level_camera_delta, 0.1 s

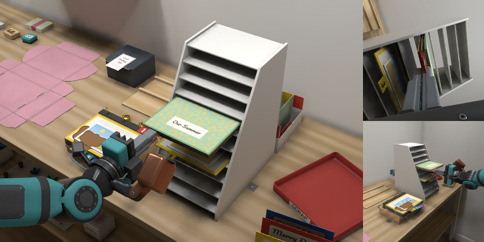R -83 673 796, 59 0 81, 0 -100 0, 1. Base. Camera 884, -1 62 78, 100 2 0

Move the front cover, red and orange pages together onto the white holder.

R528501538501500499499 B500500500
